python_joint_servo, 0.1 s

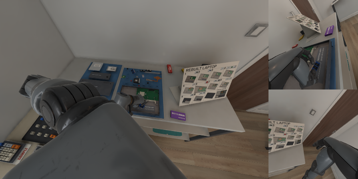R joints 59 74 -26 98 -108 88 -149, 582 -241 430, 0 0 -100, 100 0 0, 96, tips 17 -13 122, 29 106 123, 6 107 125, -18 107 121. L joints -37 68 -31 135 -20 -36 68, 326 239 43, 10 -1 -100, -97 21 -10, 6, tips 17 -30 107, 25 -61 109, 6 -44 74, -13 -40 66. Torso joints 736. Base. Head 48 55. Camera 99 54 660, 39 43 -82, 74 -68 0
right.servo_j([1.031, 1.298, -0.457, 1.713, -1.879, 1.529, -2.593])
right.gripper.move(0.096)
right.move_thumb(0.017, -0.013, 0.122)
right.move_index(0.029, 0.106, 0.123)
right.move_middle(0.006, 0.107, 0.125)
right.move_ring(-0.018, 0.107, 0.121)
left.servo_j([-0.646, 1.189, -0.533, 2.361, -0.345, -0.627, 1.179])
left.gripper.move(0.006)
left.move_thumb(0.017, -0.030, 0.107)
left.move_index(0.025, -0.061, 0.109)
left.move_middle(0.006, -0.044, 0.074)
left.move_ring(-0.013, -0.040, 0.066)
torso.move(0.736)
base.move(0.000, 0.000, 0.000)
head.move(0.829, 0.954)

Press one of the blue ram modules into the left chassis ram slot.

left.servo_j([-0.555, 1.385, -0.579, 2.364, -0.186, -0.470, 1.071])
left.move_thumb(0.017, -0.029, 0.107)
left.move_index(0.025, -0.063, 0.109)
left.move_middle(0.006, -0.044, 0.075)
left.move_ring(-0.013, -0.040, 0.067)
head.move(0.828, 0.954)
